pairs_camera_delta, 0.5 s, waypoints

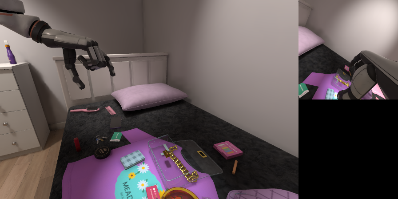R -202 -83 522, 31 85 42, 88 -42 20, 69, tips 21 5 177, 21 128 178, 9 62 106, -14 57 94, -30 56 85. Camera 486, -2 -93 -36

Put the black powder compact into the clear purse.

position x=-11 y=+34 z=+13 rotation rx=-15.2 ry=-25.1 rz=-16.6 grip=+1 thumb thumb_x=-1 thumb_y=+0 thumb_z=+0 index index_x=+0 index_y=+0 index_z=+1 middle middle_x=+0 middle_y=-1 middle_z=+0 ring ring_x=-1 ring_y=+0 ring_z=+0 little little_x=+1 little_y=+0 little_z=+0
